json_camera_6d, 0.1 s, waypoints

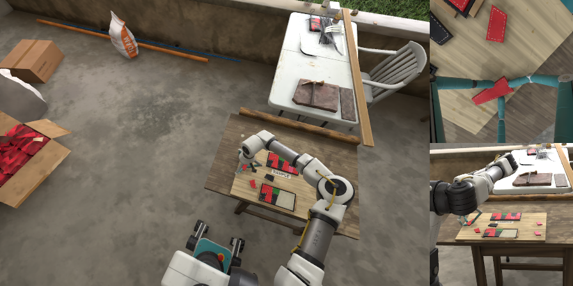R 170 149 1085, 1 46 89, -98 -16 9, 33, tips 0 -22 167, 20 11 167, -20 12 168. Base. Camera 1025, 0 -46 -89
{"arm": {"position": [0.170, 0.149, 1.085], "rotation": [-0.184, 0.872, -0.454, -0.983, -0.160, 0.092], "gripper": 0.033, "thumb": [0.000, -0.022, 0.167], "index": [0.020, 0.011, 0.167], "middle": [-0.020, 0.012, 0.168]}, "base": [0.000, 0.000, 0.000]}

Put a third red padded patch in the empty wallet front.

{"arm": {"position": [0.170, 0.146, 1.078], "rotation": [-0.192, 0.871, -0.453, -0.981, -0.166, 0.096], "gripper": 0.018, "thumb": [0.000, -0.018, 0.165], "index": [0.013, 0.008, 0.164], "middle": [-0.013, 0.007, 0.163]}, "base": [0.000, 0.000, 0.000]}
